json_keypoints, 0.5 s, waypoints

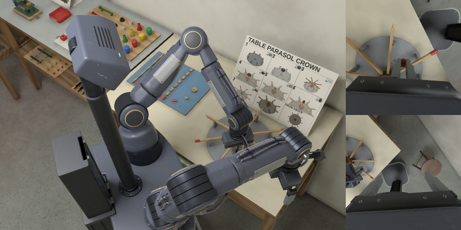R 404 -262 331, 0 0 -100, -15 -99 0, 110. L 407 14 99, 0 1 -100, -99 15 0, 12. Base. Camera 3 -648 1364, 15 59 -80, 94 -34 -8
{"right": {"points": [403.9, -262.1, 451.4, 413.9, -197.5, 331.5, 394.0, -326.0, 331.2]}, "left": {"points": [407.5, 12.9, 218.9, 391.6, 16.2, 99.0, 422.9, 11.4, 98.9]}, "base": [0.0, 0.0, 0.000]}

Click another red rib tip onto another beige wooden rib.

{"right": {"points": [403.9, -262.9, 451.2, 413.8, -198.2, 331.4, 393.9, -326.7, 330.9]}, "left": {"points": [423.9, -93.3, 193.5, 414.2, -90.8, 73.6, 433.6, -95.7, 73.5]}}
